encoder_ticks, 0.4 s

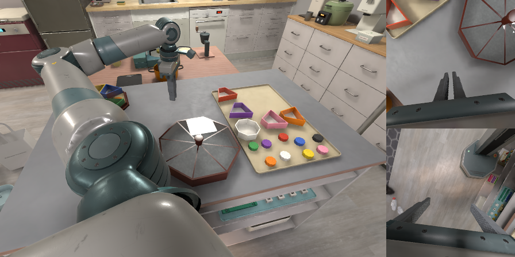R joints -13 125 28 118 -55 85 -142, 438 -394 294, 0 0 -100, 0 100 0, 128. L joints 99 106 -91 107 89 -98 143, 319 692 98, 0 1 -100, -62 -79 0, 12. Torso joints 646. Base. Head 62 44. Camera 91 74 537, 34 63 -70, 88 -47 0
1901,3466,2369,3385,1426,3010,437,128,3175,3253,1015,3261,3066,927,3671,12,646,0,0,2048,2754,2550

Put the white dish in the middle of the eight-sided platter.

1902,3465,2369,3385,1427,3011,437,128,3169,3089,993,3299,3092,964,3734,12,646,0,0,2048,2754,2550
